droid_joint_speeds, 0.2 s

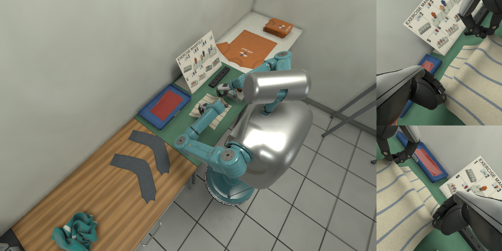R joints 69 75 -88 140 29 -64 67, 397 -261 74, 1 -5 -100, 98 18 0, 0, tips 16 41 122, 21 55 125, 4 52 124. L joints 62 6 -82 112 19 -101 74, 405 -57 74, 1 5 -100, -97 24 0, 0, tips 16 -41 122, 21 -55 124, 4 -54 124. Torso joints 286. Base. Camera 78 505 1064, 31 -37 -87, -78 -62 -1

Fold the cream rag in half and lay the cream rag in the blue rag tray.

[0.12, -0.03, 0.08, 0.06, 0.16, -0.11, -0.02, 1.00, 0.000, 0.000, 0.000, 0.000, 0.000, 0.000, 0.000, 0.000, 0.000, 0.13, 0.06, 0.06, 0.12, 0.13, -0.08, 0.06, 1.00, 0.000, 0.000, 0.000, 0.000, 0.000, 0.000, 0.000, 0.000, 0.000, 0.001, 0.000, 0.000, 0.00]
